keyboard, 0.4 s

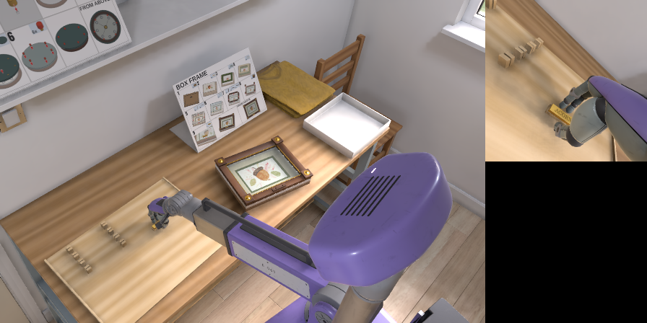R -214 1363 953, 0 100 0, -74 0 67, 25, tips 15 27 122, 24 67 123, 6 68 123, -9 31 78, -18 32 70. Base. Camera 1390, 5 73 68, 100 -6 0

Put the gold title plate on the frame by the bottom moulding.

> x10 thumb 0 5 0 index 0 -3 0 middle 0 -5 0
